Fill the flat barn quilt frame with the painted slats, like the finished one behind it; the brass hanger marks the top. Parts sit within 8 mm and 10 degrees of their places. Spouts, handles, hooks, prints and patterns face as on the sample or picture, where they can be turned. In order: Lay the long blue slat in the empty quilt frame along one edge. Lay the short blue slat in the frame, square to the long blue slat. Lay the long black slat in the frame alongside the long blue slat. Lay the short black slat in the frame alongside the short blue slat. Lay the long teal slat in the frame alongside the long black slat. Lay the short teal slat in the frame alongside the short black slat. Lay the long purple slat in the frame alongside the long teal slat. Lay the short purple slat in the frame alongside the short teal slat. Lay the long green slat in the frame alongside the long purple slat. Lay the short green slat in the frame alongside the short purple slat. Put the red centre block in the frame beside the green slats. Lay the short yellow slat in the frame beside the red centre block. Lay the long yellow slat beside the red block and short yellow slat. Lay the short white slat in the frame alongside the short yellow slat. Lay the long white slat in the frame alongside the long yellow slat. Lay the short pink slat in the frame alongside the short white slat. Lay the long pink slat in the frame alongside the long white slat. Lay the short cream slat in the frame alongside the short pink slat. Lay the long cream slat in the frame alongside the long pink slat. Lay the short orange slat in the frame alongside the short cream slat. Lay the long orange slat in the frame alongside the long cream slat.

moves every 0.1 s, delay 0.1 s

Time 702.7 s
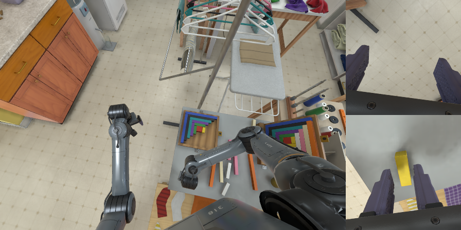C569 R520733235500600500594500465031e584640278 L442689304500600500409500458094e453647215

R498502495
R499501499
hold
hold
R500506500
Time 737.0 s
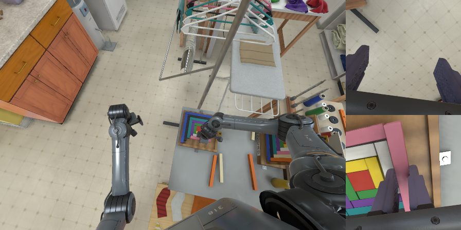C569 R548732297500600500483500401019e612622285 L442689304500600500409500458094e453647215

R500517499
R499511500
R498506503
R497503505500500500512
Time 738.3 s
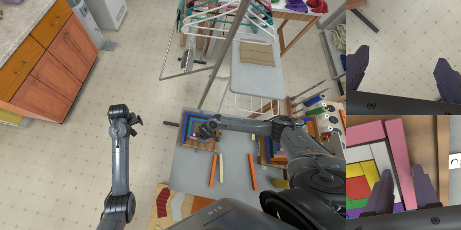C569 R547739298500600500483500401031e608626284 L442689304500600500409500458094e453647215

R502489501
R503488501500501500500
R509490502500505500500
R516493502500508500500
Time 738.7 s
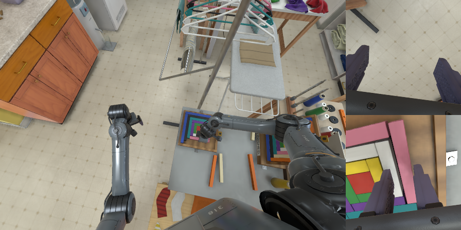C569 R548734298500600500481500402031e611624285 L442689304500600500409500458094e453647215

R526496504500512500500
R534499506500516500500
R544500508500520500500
R552500508500524500500
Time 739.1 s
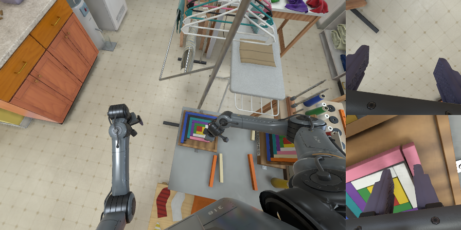C569 R561733301500600500461500408031e618619283 L442689304500600500409500458094e453647215

R558500510500527500500
R560500511500528500500
R562500511500529500500
R563500511500530500500e518477494
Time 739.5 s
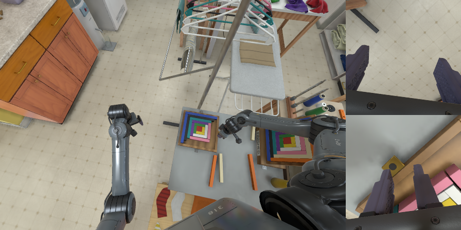C569 R587733305500600500427500431031e630610278 L442689304500600500409500458094e453647215

R563500511500530500500
R562499511500529500500
R561500510500529500500
R561500511500528500500
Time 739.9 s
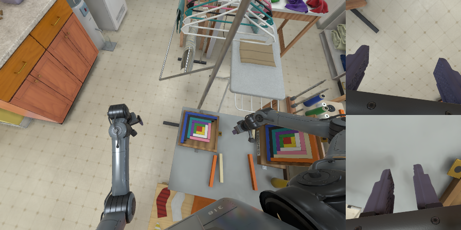C569 R614733311500600499404500471031e637601276 L442689304500600500409500458094e453647215

R557500510500526500500
R551500509500524499500
R542500507500520499500
R534501506501516500500
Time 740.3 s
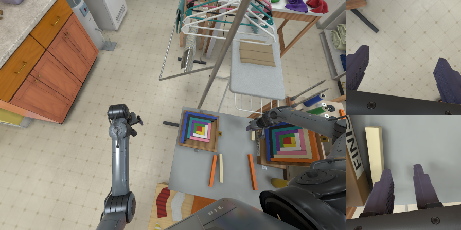C569 R638733315500600499400500510031e638600274 L442689304500600500409500458094e453647215

R524501504501512500500
R516501503500508500500
R509502502500504500500
R504502501
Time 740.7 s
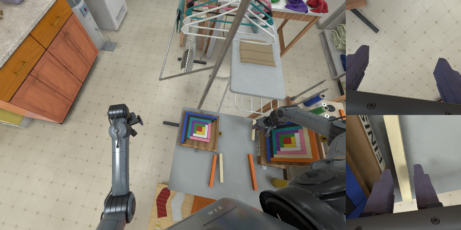C569 R648733317500600500403500526031e637602274 L442689304500600500409500458094e453647215

hold
hold
R500506500
R500513499
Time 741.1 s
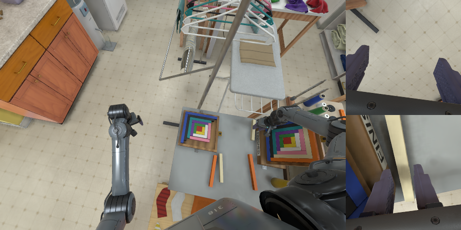C569 R649734317500600500403500526031e637603274 L442689304500600500409500458094e453647215

R499517498
R499517499
R500513500
R500508500500500499470
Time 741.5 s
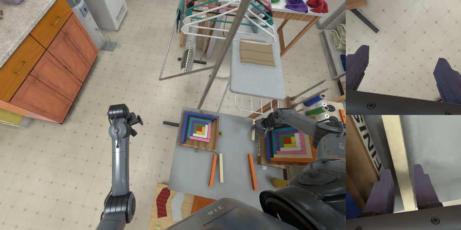C569 R648741317499600500403499526031e632610274 L442689304500600500409500458094e453647215

hold
R500501500
hold
hold
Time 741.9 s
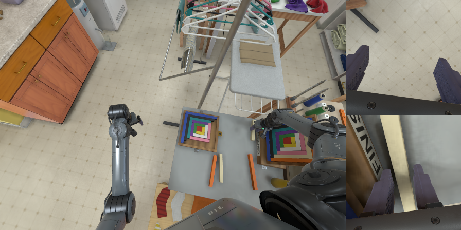C569 R649742317500600500403500526026e630612275 L442689304500600500409500458094e453647215

hold
R500499500
R500493500
R500485500
